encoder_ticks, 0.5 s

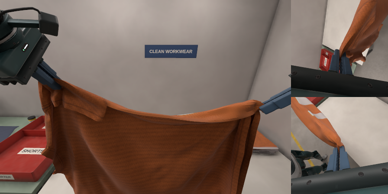R joints 131 75 -97 105 -54 82 -23, 418 -275 1327, 31 55 -77, 87 -49 0, 4. L joints 119 59 -67 116 -87 102 -33, 419 242 1379, 64 -6 -77, -77 -1 -64, 4. Torso joints 499. Base. Head 3 22. Camera 122 5 1465, 93 5 -37, 5 -100 0
3541,2898,943,3242,1438,2983,1791,4,3399,2718,1291,3372,1060,3210,1677,4,499,0,0,2048,2081,2296

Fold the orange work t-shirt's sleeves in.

3502,2920,933,3278,1419,2961,1762,3,3356,2746,1278,3425,1049,3187,1696,3,499,0,0,2048,2081,2296
